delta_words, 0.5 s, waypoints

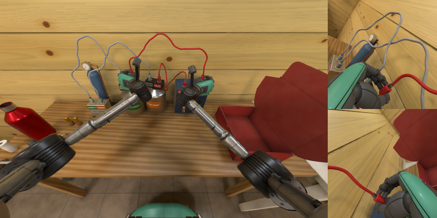R 205 285 531, 9 18 98, 100 -2 -9, 13, tips 15 33 124, 24 61 125, 6 61 125, -10 43 56, -22 42 51. L -169 262 540, 7 20 98, 100 0 -7, 13, tips 15 -33 124, 24 -61 125, 7 -61 125, -10 -43 56, -22 -42 50. Base. Head 0 38. Camera 524, 0 69 72, 100 0 0

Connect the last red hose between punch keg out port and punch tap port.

R down 11 near 1 tipnear 1 tipleft 1 close 13t502518494i499492497m499490496r500499500l501500500 L right 2 down 13 tipnear 1 cw 1 close 13t503482494i498509497m499508497r500501500l500500500 B500500500 E500500
